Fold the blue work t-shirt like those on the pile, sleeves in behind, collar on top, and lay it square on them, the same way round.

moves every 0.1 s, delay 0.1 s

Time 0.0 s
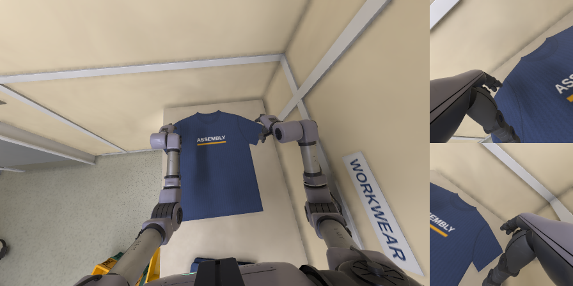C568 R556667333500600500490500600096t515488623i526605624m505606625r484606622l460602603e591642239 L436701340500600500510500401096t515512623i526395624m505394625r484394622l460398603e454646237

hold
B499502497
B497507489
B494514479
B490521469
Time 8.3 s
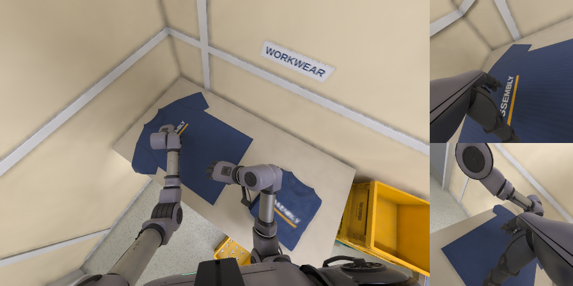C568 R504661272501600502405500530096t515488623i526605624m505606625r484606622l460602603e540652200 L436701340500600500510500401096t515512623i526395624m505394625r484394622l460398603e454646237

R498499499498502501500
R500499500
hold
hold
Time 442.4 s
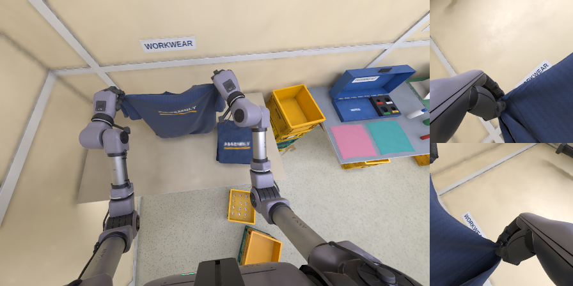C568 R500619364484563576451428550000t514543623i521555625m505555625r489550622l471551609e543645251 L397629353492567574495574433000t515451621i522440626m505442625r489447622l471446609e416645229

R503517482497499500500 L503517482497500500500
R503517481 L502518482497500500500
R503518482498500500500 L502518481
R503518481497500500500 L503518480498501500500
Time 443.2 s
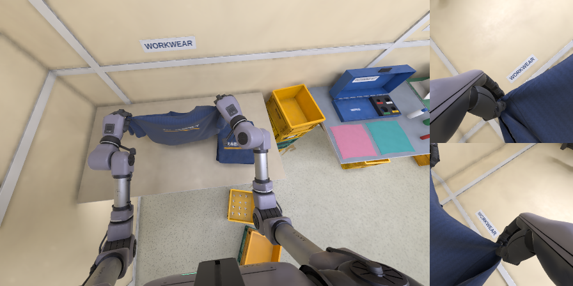C568 R503635347482569570450432555000t514543623i521555625m505555625r489550622l471551609e546652232 L400645336493572569495569427000t515451621i522440626m505442625r489447622l471446609e415649209

R502518481497499500500 L502518481497500500500
R502517482497500500500 L503517481
R502518481497500500500 L502518481497500500500
R503518481498499500500 L502518481497500500500
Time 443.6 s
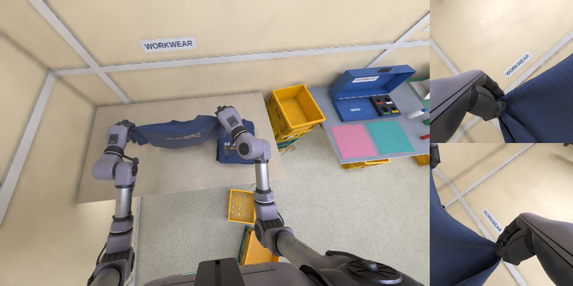C568 R504644338482573566450435558000t513543623i521555625m505555625r489550622l471551609e547654220 L401654326493575566496565425000t515451621i522440626m505442625r489447622l471446609e415649197

R502517481498499500500 L502517482497500499500
R502518481497500500500 L502518481497500499500
R502519480497500500500 L502518480497500500500
R503519479498499500500 L502519479497500500500
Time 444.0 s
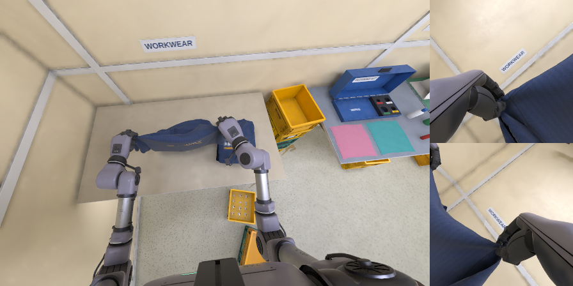C568 R504651330481575564450437559000t513543623i521555625m505555625r489550622l471551609e548654213 L402661319494578562496562422000t515451621i522440626m505442625r489447622l471446609e415649191

R502519478498499500500 L502519478497500500500
R502519478498500500500 L503519478497500500500
R503519478498500500500 L503519478497500500500
R503520478498500499500 L503520478497500499500
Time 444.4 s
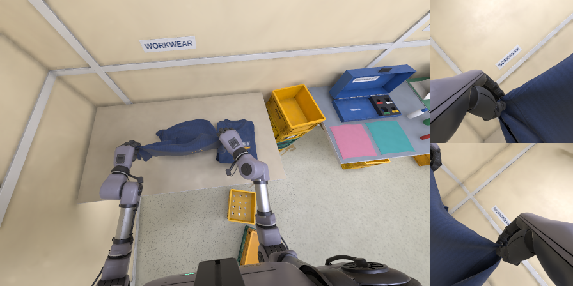C568 R505659320481577561449439561000t513543623i521555625m505555625r489550622l471551609e548653202 L403669309493581559496559419000t515451621i522440626m505442625r489447622l471446609e416647182

R502519479497500499500 L502519479497500499500
R502518481497500500500 L501517481497500500500
R502516483498499500500 L502516482497500500500
R502515484498499500500 L502515484497500499500
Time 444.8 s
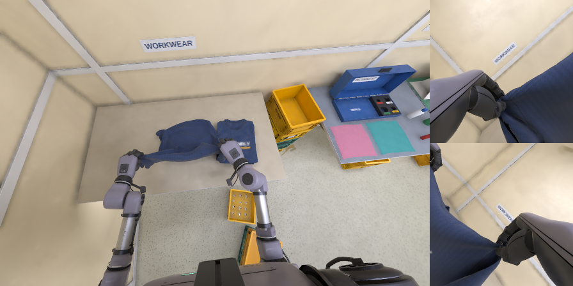C568 R507669310481579558449441563000t513543623i521555625m505555625r489550622l471551609e547651190 L404678299494583555497555416000t515451621i522440626m505442625r489447622l471446609e417644172

R501513486497500500500 L501514487497500499500
R501511489 L501511490497500500500
R501509493498500499500 L501508493497500500500
R501507495497499499500 L501507495
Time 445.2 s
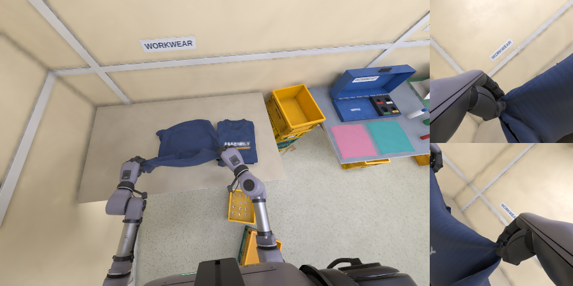C568 R507674304481581556449444565000t513543623i521555625m505555625r489550622l471551609e547649186 L404684294494586551497551414000t515451621i522440626m505442625r489447622l471446609e418643169

R500504498 L500505498499500500500
R500503500 L500503499
R500503500 L500501500
R500502500 L500502501
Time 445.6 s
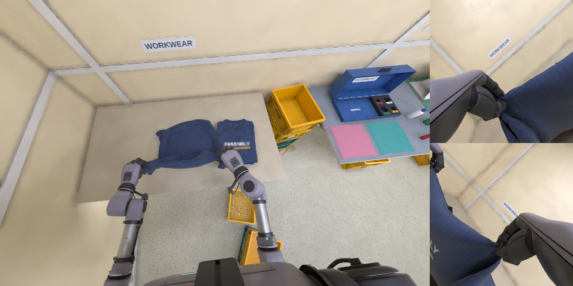C568 R507676303481582554448445565000t513543623i521555625m505555625r489550622l471551609e547649186 L404686292494586550497550413000t515451621i522440626m505442625r489447622l471446609e419643169

R500503501 L500503502498500500500
R500504503499500500500 L499504503
R500505506498500500500 L499505505498500499500
R499506507498500500500 L500506507497501499500
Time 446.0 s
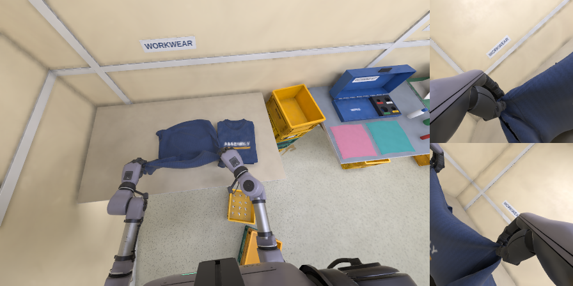C568 R507677304481583553448446566000t513543623i521555625m505555625r489550622l471551609e548649186 L404687293494587548497548413000t515451621i522440626m505442625r489447622l471446609e419644170

R498507510498500499500 L499507510497501500500
R499509512498500499500 L498508512497500500500
R499510515498500500500 L498510515497500500500
R498510516498500500500 L498510516497500500500
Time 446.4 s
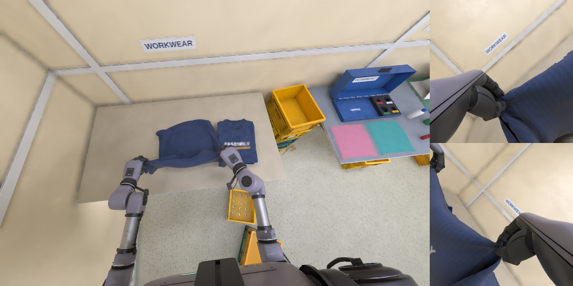C568 R507681309482584550447448567000t513544623i521555625m505555625r489550622l471551609e549652194 L404691298495590544497544410000t515451621i522440626m505442625r489447622l471446609e420647178

R498511518498500500500 L498511518
R498513520498500499500 L498513520498500499500
R498514522498500499500 L498514522497500499500
R497515523498500500500 L497514523497500500500
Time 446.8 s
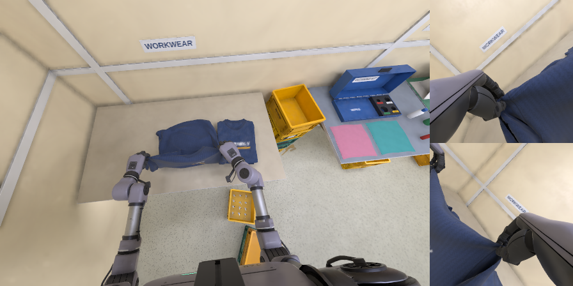C568 R506687317482586548447451569000t513544623i521555625m505555625r489550622l471551609e549653204 L403697306496591541497541409000t515451621i522440626m505442625r489447622l471446609e422650189

R497515525498500500500 L497515525497500500500
R497515524498500499500 L497515524
R499509515 L498509515499500500500
L500503505
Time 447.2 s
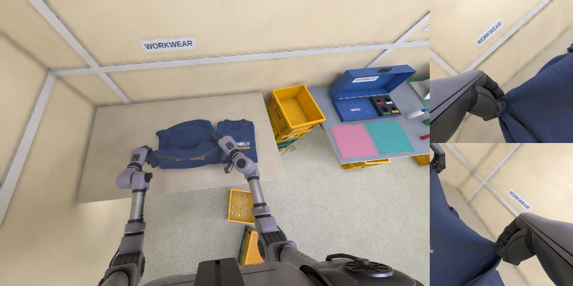C568 R505693326482587545447453570000t513544623i521555625m505555625r489550622l471551609e549654213 L402703315496592538497538408000t515451621i522440626m505442625r489447622l471446609e424652199

hold
hold
R499500500
hold
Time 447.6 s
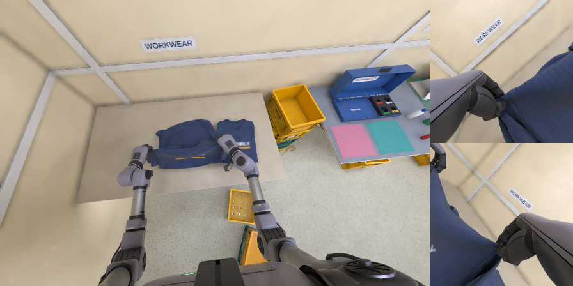C568 R505694328483588545447453570000t513544623i521555625m505555625r489550622l471551609e549654214 L402704317496593537497537407000t515451621i522440626m505442625r489447622l471446609e424652200

L499500500
hold
L499500500
hold
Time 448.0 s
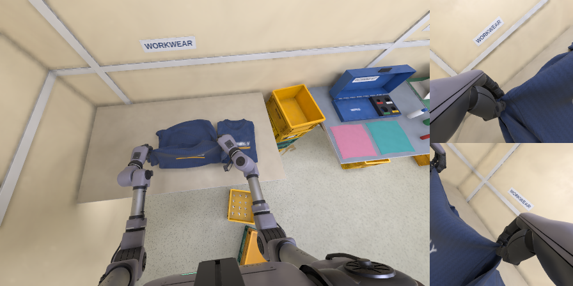C568 R505694328483588545447453570000t513544623i521555625m505555625r489550622l471551609e548654214 L402704317496593537497537407000t515451621i522440626m505442625r489447622l471446609e424652200

hold
hold
hold
hold
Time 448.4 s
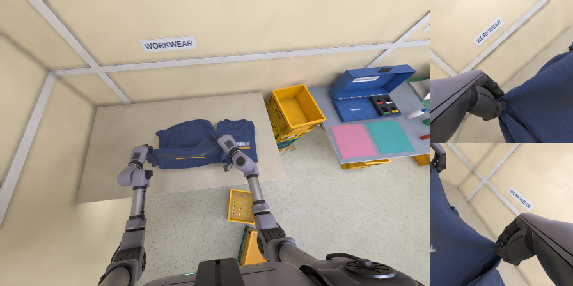C568 R505694328483588545447453570000t513544623i521555625m505555624r489550622l471551609e548654214 L402704317496593537497537407000t515451621i522440626m505442625r489447622l471446609e424652200

hold
hold
hold
hold
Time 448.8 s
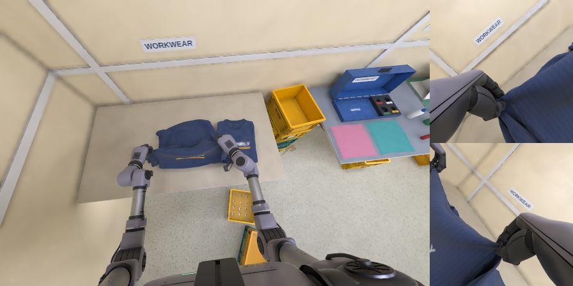C568 R505694328483588545447453570000t513544623i521555625m505555625r489550622l471551609e548654214 L402704317496593537497537407000t515451621i522440626m505442625r489447622l471446609e424652200

hold
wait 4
L500500499 B501500500
R501500498 L500500498 B502500500
R501500495 L500500496 B504500500
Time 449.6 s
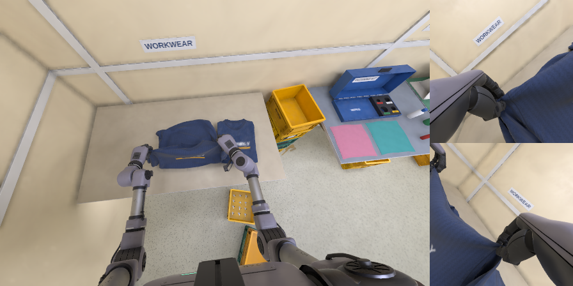C568 R505694328483588545447453570000t513544623i521555625m505555625r489550622l471551609e548654214 L402704317496593537497537407000t515451621i522440626m505442625r489447622l471446609e424652200

R501500493 L501500493 B506500500
R501500491 L501500491 B509500500
R501500490 L501500490 B511500500
R501500488 L501500488 B512500500
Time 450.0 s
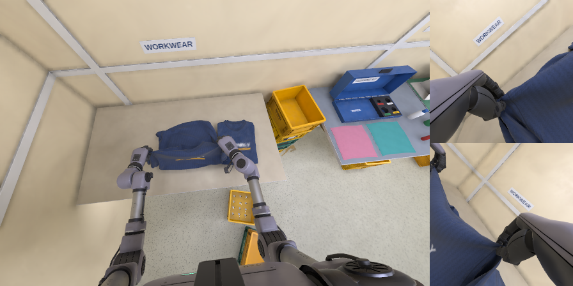C568 R505694325483588545447453570000t513544623i521555625m505555625r489550622l471551609e549654211 L402704314496593538497537407000t515451621i522440626m505442625r489447622l471446609e424652197

R501500487 L501499488 B513500500
R502500486 L502500485 B514500500
R502500485 L502500485 B515500500
R502500484 L502501484 B515500500
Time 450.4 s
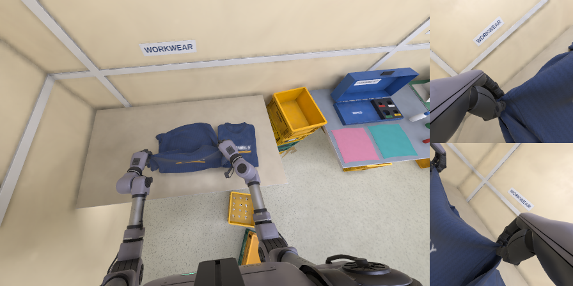C568 R506694319483587545447453570000t513544623i521555625m505555625r489550622l471551609e549654205 L403703308496593537497537407000t515451621i522440626m505442625r489447622l471446609e423651191

R501500484 L502500485 B516500500
R501500485 L502500485 B516501500
R502499486 L501500486 B515501500
R502500486 L501500486 B513500500
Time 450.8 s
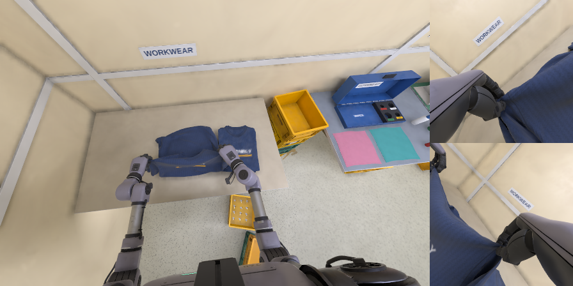C568 R506694312483587545447453570000t513544623i521555625m505555625r489550622l471551609e548653198 L404704301496593538497537407000t515451621i522440626m505442625r489447622l471446609e423650185

R502501487 L502500487 B512500500
R501501489 L502500488 B511500500
R500500491 L500500491 B510500500
R501499493 L501500493 B508500500
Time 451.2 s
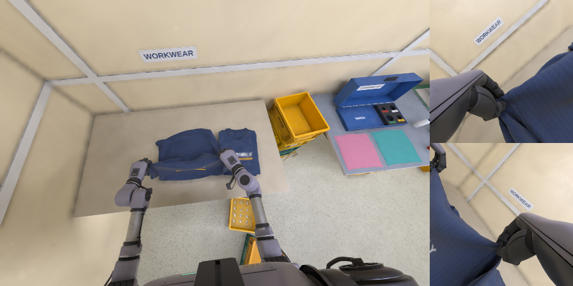C568 R507694306483588545447453570000t513544623i521555625m505555625r489550622l471551609e548651193 L404704296496593538497537407000t515451621i522440626m505442625r489447622l471446609e423648179

R501500494 L501500495 B506500500
R501501496 L500500496
L500500498
hold
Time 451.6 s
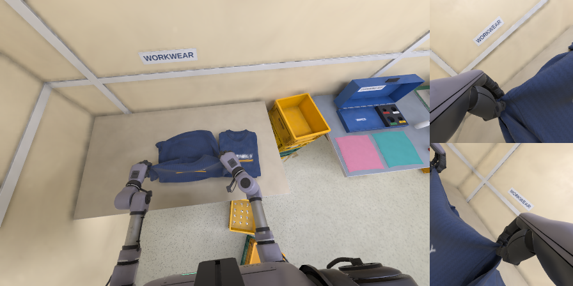C568 R507694304483588545447453570000t513544623i521555625m505555625r489550622l471551609e548651190 L404704293496593537497537407000t515451621i522440626m505442625r489447622l471446609e422647177

hold
L500500500
hold
hold
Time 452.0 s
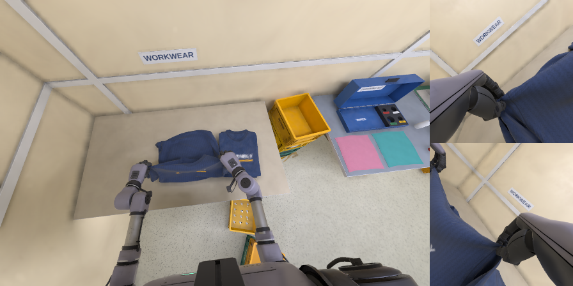C568 R508694304483588545447453570000t513544623i521555625m505555625r489550622l471551609e548651190 L404704293496593537497537407000t515451621i522440626m505442625r489447622l471446609e422647177

hold
hold
R500499500 L500499500
Re501505499 Le498504498
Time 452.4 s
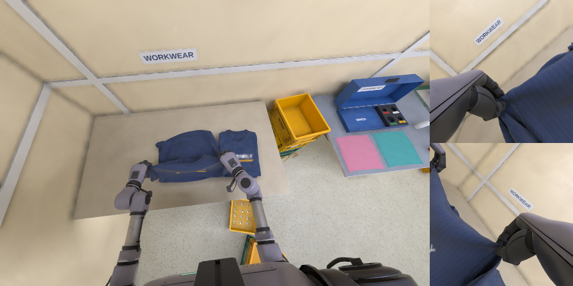C568 R508694304483588545447453570000t513544623i521555625m505555625r489550622l471551609e548651190 L404704293496593537497537407000t515451621i522440626m505442625r489447622l471446609e422647176

Re502510499 Le497508497
Re503512499 Le496510497
Re503513499 Le495511496
Re503515499 Le494512496
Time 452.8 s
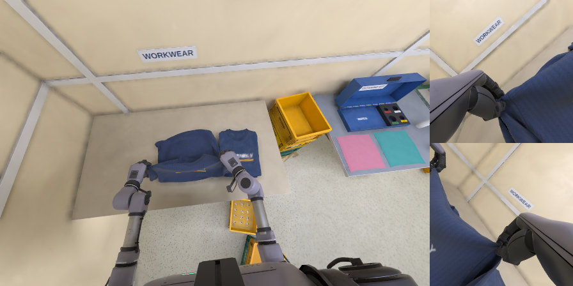C568 R508689304483588545447453570000t513544623i521555625m505555625r489550622l471551609e549651190 L404699293496593537497537407000t515451621i522440626m505442625r489447622l471446609e421647175

Re503518499 Le493514496
R500499500e503519499 L500499500e492515496
Re503520500 Le491515496
Re502520501 Le491515496
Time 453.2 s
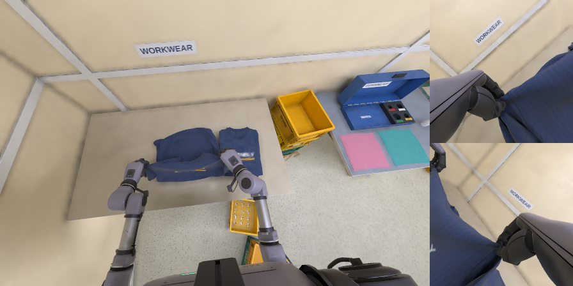C568 R508683304483588545447453570000t513544623i521555625m505555625r489550622l471551609e550651189 L404693293496593537497537407000t515451621i522440626m505442625r489447622l471446609e418645174

Re502520501 Le491515497
Re502520502 Le490515497
Re501521503 Le489515497
Re501522503 Le489515498
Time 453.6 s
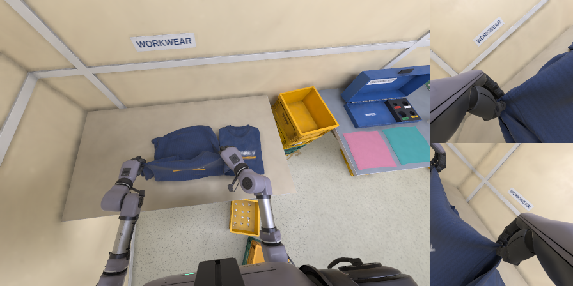C568 R508674304483588545447453570000t513544623i521555625m505555625r489550622l471551609e551651190 L404684293496593537497537407000t515451621i522440626m505442625r489447622l471446609e414643172

Re501521504 L500500500e488514498
R500500500e500521504 Le488514499
Re500519504 Le489512499
Re500516504 Le490509500
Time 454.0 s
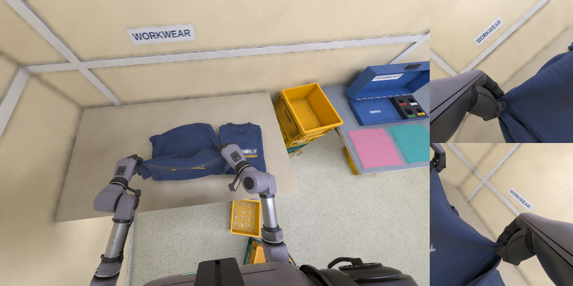C568 R508665304483588545447453570000t513544623i521555625m505555625r489550622l471551609e551651191 L404675293496593537497537407000t515451621i522440626m505442625r489447622l471446609e409641171

Re500512503 Le492507500
R500501500 L500501500
Re500506502 Le497504500
hold
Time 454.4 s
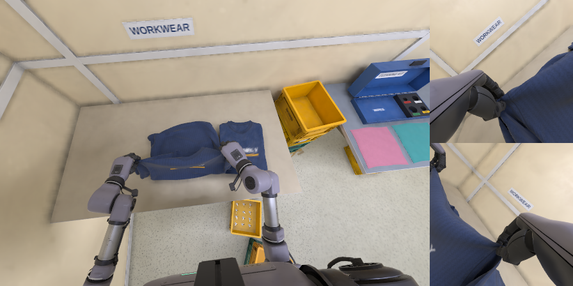C568 R508660304483588545447453570000t513544623i521555625m505555625r489550622l471551609e551652193 L404670293496593537497537407000t515451621i522440626m505442625r489447622l471446609e406639171

hold
hold
hold
hold
hold
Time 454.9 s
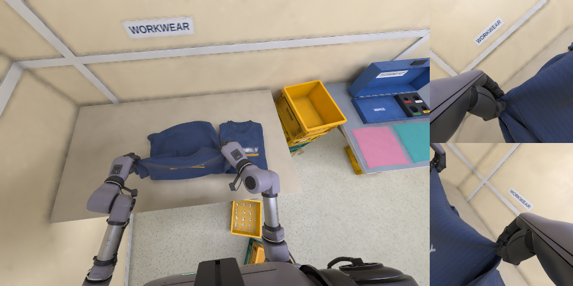C568 R508659304483588545447453570000t513544623i521555625m505555625r489550622l471551609e551652193 L404669293496593537497537407000t515451621i522440626m505442625r489447622l471446609e405639171

R499503509499500500500 L498504509498500500500
R499507518497500500500 L497507517497500500500
R499507523497499500500 L498507522497500499500
R498508520497499499500 L498508519496500499500
